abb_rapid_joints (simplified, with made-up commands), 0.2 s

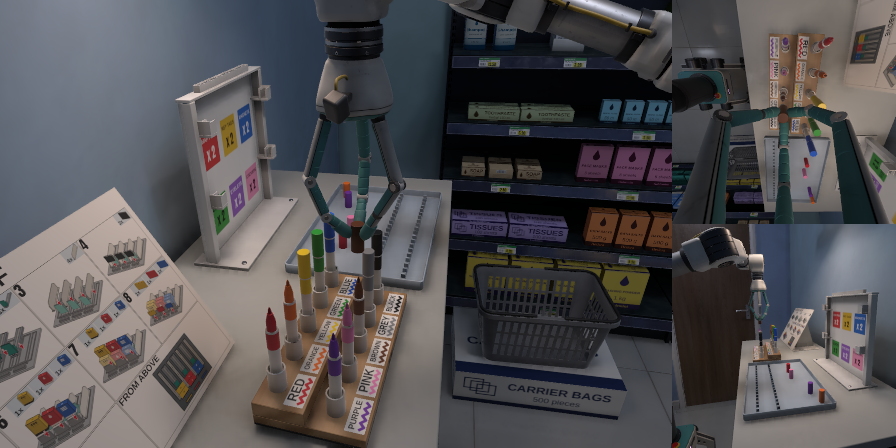R joints 116 15 -89 97 109 -94 114, 557 69 209, 0 0 -100, 86 -50 0, 10, tips 0 -13 198, 9 6 198, -10 6 198. Torso joints 258. Base. Camera 450 578 487, 22 -86 -46, -97 -24 -3
MoveAbsJ [115.7,14.9,-88.6,97.4,108.8,-93.9,113.6], v10, fine, tool0;
g_MoveTo 10.5;
Set_thumb [0.0,-12.9,198.0];
Set_index [9.0,5.9,197.8];
Set_middle [-9.7,5.7,197.9];
Set_torso [257.7];
Set_base [0.0,0.0,0.0];

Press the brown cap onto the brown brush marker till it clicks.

MoveAbsJ [113.7,15.3,-89.8,99.3,106.7,-91.8,114.6], v150, fine, tool0;
g_MoveTo 12.3;
Set_thumb [0.0,5.6,191.5];
Set_index [-14.1,-8.5,186.6];
Set_middle [13.6,-9.5,186.0];
